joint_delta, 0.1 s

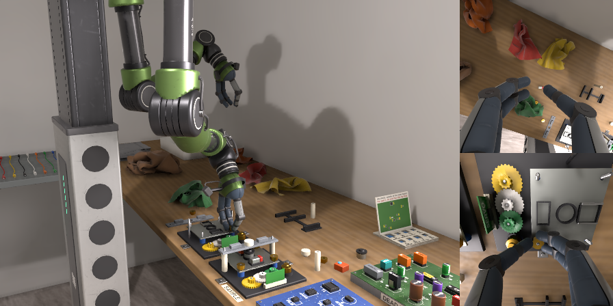R joints -48 -18 91 -28 -102 -45, 244 -112 842, 0 0 -100, -7 100 0, 8, tips 0 -14 144, 12 8 146, -12 14 147. L joints 22 -2 126 45 -106 99, 466 289 1141, 27 5 -96, 29 -96 3, 20, tips 0 20 146, 12 -18 147, -12 -18 147. Torso joints 826. Base. Camera -327 -1188 1330, 46 86 -22, 88 -47 -2

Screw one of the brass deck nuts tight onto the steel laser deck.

R502500501491507482492t500503499i500497499m500496499 L499501499500501500499t500500500i500500500m500500500 B500500500
